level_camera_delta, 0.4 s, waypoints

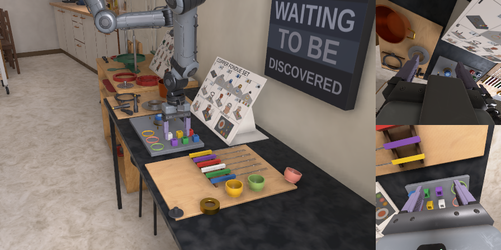R -40 547 1134, 0 100 0, -92 0 -38, 73. L -4 372 1591, 0 100 0, 56 0 -83, 94. Base. Camera 633, 0 41 91, 100 -1 0

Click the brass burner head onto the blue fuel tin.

R544499357500500500500 L500500500 B500500500
